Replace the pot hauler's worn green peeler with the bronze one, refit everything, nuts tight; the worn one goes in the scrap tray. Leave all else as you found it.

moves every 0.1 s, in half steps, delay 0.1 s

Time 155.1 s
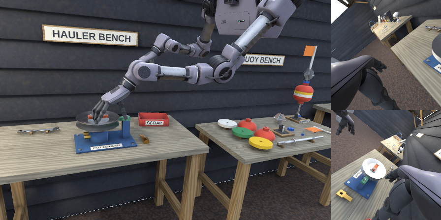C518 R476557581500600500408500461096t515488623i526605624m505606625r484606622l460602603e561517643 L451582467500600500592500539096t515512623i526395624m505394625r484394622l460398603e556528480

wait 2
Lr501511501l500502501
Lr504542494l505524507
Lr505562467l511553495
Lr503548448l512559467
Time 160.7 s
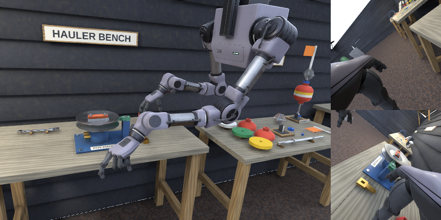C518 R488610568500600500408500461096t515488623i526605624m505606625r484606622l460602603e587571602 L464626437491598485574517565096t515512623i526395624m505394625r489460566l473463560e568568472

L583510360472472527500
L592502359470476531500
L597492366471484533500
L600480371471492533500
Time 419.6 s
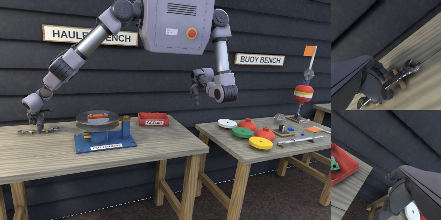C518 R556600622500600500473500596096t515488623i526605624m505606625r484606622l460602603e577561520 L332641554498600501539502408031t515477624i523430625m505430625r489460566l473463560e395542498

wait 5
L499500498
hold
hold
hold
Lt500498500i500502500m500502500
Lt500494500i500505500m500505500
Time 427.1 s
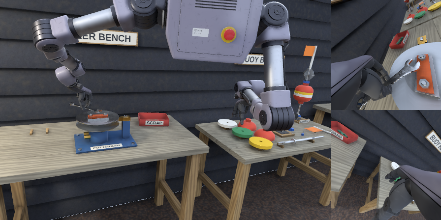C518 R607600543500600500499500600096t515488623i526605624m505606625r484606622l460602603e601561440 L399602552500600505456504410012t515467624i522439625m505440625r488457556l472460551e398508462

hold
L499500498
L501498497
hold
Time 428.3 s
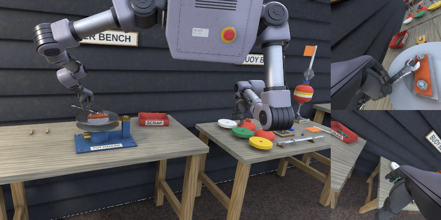C518 R607600543500600500499500600096t515488623i526605624m505606625r484606622l460602603e601561439 L399603551500600505456505410012t515467624i522439625m505440625r488457556l472460551e399512461

hold
L501500502
L503502501
L503504498500498500500t501479492m500509496
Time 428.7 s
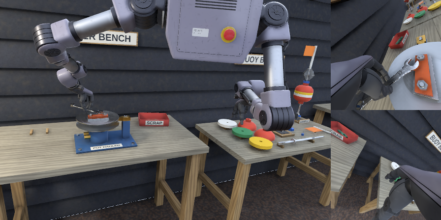C518 R607600543500600500499500600096t515488623i526605624m505606625r484606622l460602603e601561439 L400603552500600505456505410012t516467624i522439625m505441624r488457556l472460551e399512461

L503506498
L504504500502498499500
L507502500
L509500499500500500500
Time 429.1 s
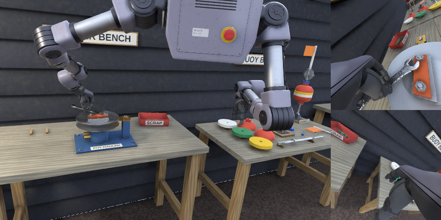C518 R607600543500600500499500600096t515488623i526605624m505606625r484606622l460602603e601561439 L401604551500600506457505410012t516467624i522439625m505440625r488457556l472460551e400514460

L506500498
L507500496
L506500491
L505500490
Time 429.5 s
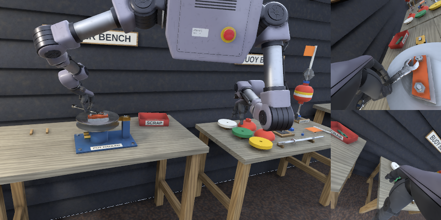C518 R606600544500600500499500600096t515488623i526605624m505606625r484606622l460602603e601561440 L401604551500600506457505410012t515467624i522439625m505440625r488457556l472460551e400514459

L507502488499498498500
L507502486499494498500
L508502483500490500500
L502500499500500500500
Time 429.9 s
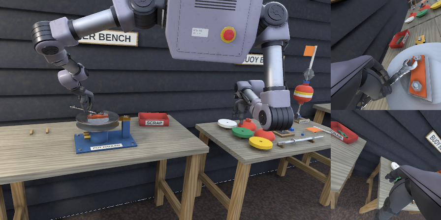C518 R606600544500600500499500600096t515488623i526605624m505606625r484606622l460602603e601561439 L401604549500600506459505409012t514467624i522439625m505440625r488457556l472460551e399511459

hold
hold
hold
hold
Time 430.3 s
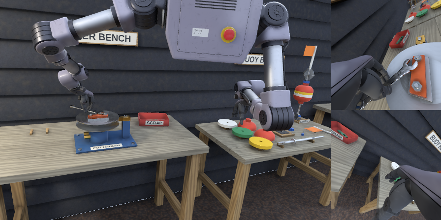C518 R607600544500600500499500600096t515488623i526605624m505606625r484606622l460602603e601561439 L401604549499600506459505409012t514467624i522439625m505440625r488457556l472460551e399511459

Lt505479493i499512496m500509496
hold
L498502497499502498500
L494502494500504496500
L493496500501508497500
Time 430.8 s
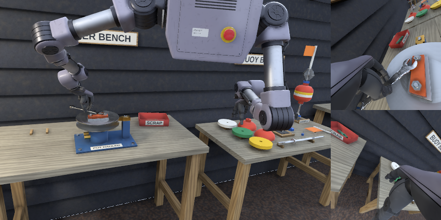C518 R607600544500600500499500600096t515488623i526605624m505606625r484606622l460602603e601561439 L401604549500600506459505409012t515467624i522439625m505441625r488457556l472460551e399511459

L497490509500512500500
L501490513500510500500
L503496508499506498500
hold
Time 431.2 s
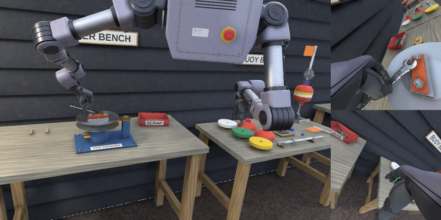C518 R607600544500600500499500600096t515488623i526605624m505606625r484606622l460602603e601561439 L400603550501600506453506412012t516467624i522439625m505441625r488457556l472460551e399511461

L498498501
hold
hold
hold
L500500500500502500500t502479492m500508497
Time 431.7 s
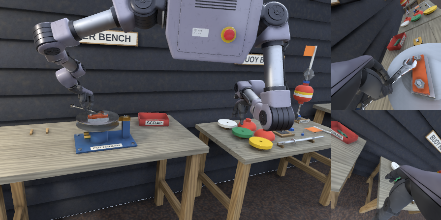C518 R607600543500600500499500600096t515488623i526605624m505606625r484606622l460602603e601561439 L400603551502600505452506413012t516467624i522439625m505441625r488457556l472460551e399511461

L503504501500506500500
L506506501498508501500
L508504502
L508502502
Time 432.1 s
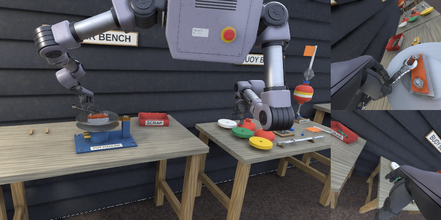C518 R607600543500600500499500600096t515488623i526605624m505606625r484606622l460602603e601561439 L401604551502600505448505414012t515467624i522439625m505440625r488457556l472460551e400513461

L507500500
L505500497
L503498493
L500498493
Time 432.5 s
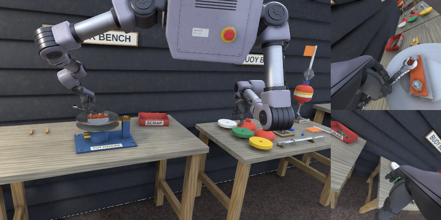C518 R607600543500600500499500600096t515488623i526605624m505606625r484606622l460602603e601561439 L402604550501600504448505414012t515467624i522439625m505440625r488457556l472460551e400514461

L499500491
L501500490499496498500
L501500487499490498500
L501500487500486500500
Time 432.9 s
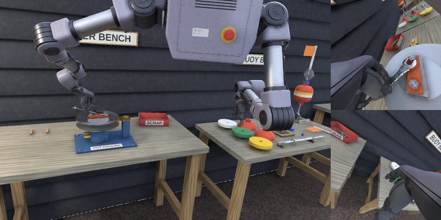C518 R607600544500600500499500600096t515488623i526605624m505606625r484606622l460602603e601561439 L402604548502600504450505413012t515467624i522438625m505441625r488457556l472460551e399511461

L500500486500484500500
L501500487500484500500
L501500487500484500500
L504500488500484500500
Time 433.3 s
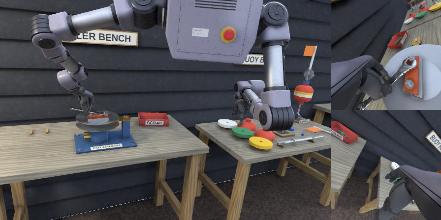C518 R607600544500600500499500600096t515488623i526605624m505606625r484606622l460602603e601561439 L402604546501600504460505408012t515467624i522439625m505441625r488457556l472460551e397505460

L508500490500486500500
L510500493500488500500
L511500498500492500500
L510498501
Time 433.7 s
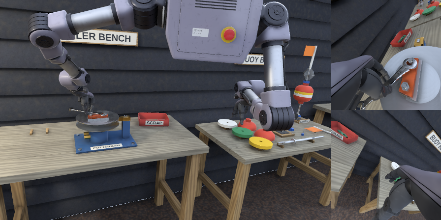C518 R607600543500600500499500600096t515488623i526605624m505606625r484606622l460602603e601561439 L404604544501600504469504405012t515467624i522439625m505440625r488457556l472460551e397504457

L508498502
L506500501
L506500501
hold
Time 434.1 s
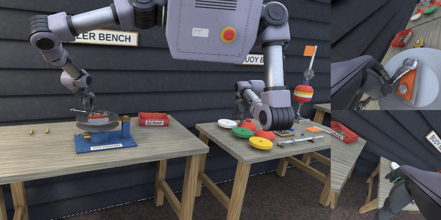C518 R607600543500600500499500600096t515488623i526605624m505606625r484606622l460602603e601561439 L405604544501600504470504405012t515467624i522439625m505440625r488457556l472460551e398506456

hold
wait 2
L500500500
L498504504498498497500
L498508508495500492500
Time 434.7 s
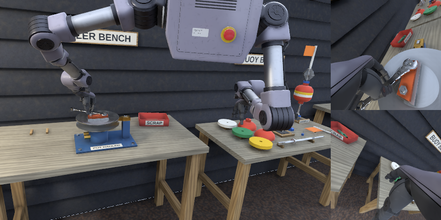C518 R607600543500600500499500600096t515488623i526605624m505606625r484606622l460602603e601561439 L405604544501600504470504405012t515467624i522439625m505440625r488457556l472460551e398507455

L501510516493506490500
L505506523492512491500
L508502528491520497500
L512500533490526499500
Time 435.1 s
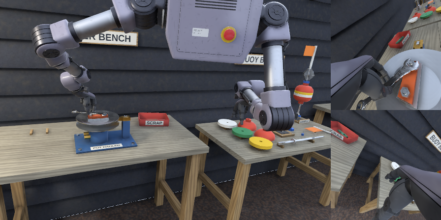C518 R607600543500600500499500600096t515488623i526605624m505606625r484606622l460602603e601561439 L406606547507600498465501406012t514469624i522441625m505442625r488457556l472460551e400513457

L516498535491530501500
L519498537492530503500i499508497m500505498
L521498536495530503500
L523498535497528502500t505475492i500505498m500502499
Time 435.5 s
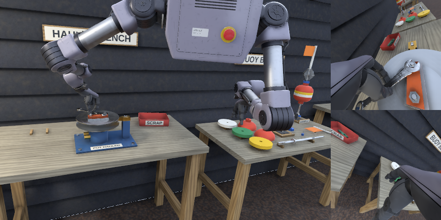C518 R606600543500600500499500600096t515488623i526605624m505606625r484606622l460602603e601561439 L408606552505599491447494415013t514472625i521444624m505444624r488457556l472460551e406525463

L521498532498524501500
L521498529500518500500i500504499
L517498520502510499500t504473491m500501500
L515498516t502472491i500505499m500504498
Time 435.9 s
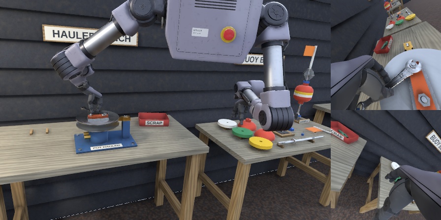C518 R606600543500600500499500600096t515488623i526605624m505606625r484606622l460602603e601561439 L410606555502599488434492425014t516475626i521446623m505446623r488457556l472460551e411533470

hold
Li500504498
hold
hold
L514498517
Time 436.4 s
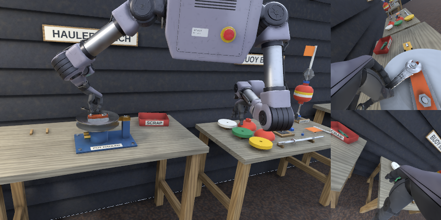C518 R606600543500600500499500600096t515488623i526605624m505606625r484606622l460602603e601561439 L410606555502599488434492426013t515476626i521447623m505448622r488457556l472460551e411534470

L515498519
hold
hold
L514498517503500498500
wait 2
L509496511505496497500t502476494i500501500
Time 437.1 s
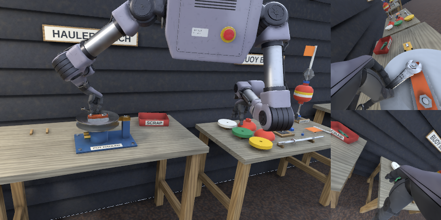C518 R606600543500600500499500600096t515488623i526605624m505606625r484606622l460602603e601561439 L411606555502599488434492426013t515477626i521449622m505449621r488457556l472460551e412535471

L503496505508494495500t500492499
L501496502510492493500t500501500i500499500
L499498498508492495500m500499500
L495498496i500498500m500498500
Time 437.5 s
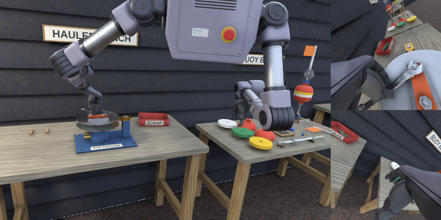C518 R607600543500600500499500600096t515488623i526605624m505606625r484606622l460602603e601561439 L411606556505600492436497423016t514481626i521449622m505449621r488457556l472460551e410532468

L495500496502498499500t501498499i500498500
L496500498502498499500t501501499i500496500m500496500
L497500495502498496500i501492502m500491502r500501503l500501502
L496500493502496496500t500497499i501491502m500489503r500501505l500501504
